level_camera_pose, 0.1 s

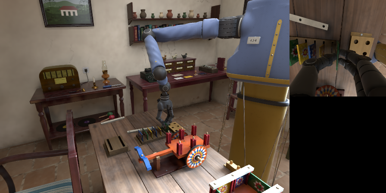R 118 595 1072, 0 100 -1, 90 0 43, 0, tips 0 -12 176, 15 11 178, -15 11 178. Base. Camera 676, -1 34 94, 100 4 0
R529649518500600499590500543000t500500500i500500500m500500500 B500500500

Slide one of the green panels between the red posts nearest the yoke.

R530639517500600499590500543000t500511495i500493497m500492497
